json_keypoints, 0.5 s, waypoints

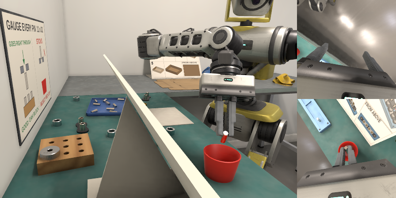R 466 153 910, 40 29 -87, 59 -81 0, 10. L 303 463 960, 0 0 -100, 0 100 0, 110. Base. Camera 882 324 1096, -69 -67 -28, -70 71 3
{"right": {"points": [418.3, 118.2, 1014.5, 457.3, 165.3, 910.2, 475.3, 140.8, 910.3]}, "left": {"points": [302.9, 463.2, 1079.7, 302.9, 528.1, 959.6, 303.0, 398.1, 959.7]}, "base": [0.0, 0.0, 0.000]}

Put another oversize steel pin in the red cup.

{"right": {"points": [418.1, 118.6, 1001.0, 460.1, 162.4, 897.0, 472.3, 146.0, 897.0]}, "left": {"points": [301.8, 463.2, 1079.7, 302.1, 528.2, 959.7, 302.2, 398.2, 959.7]}, "base": [-0.7, 0.1, 0.000]}
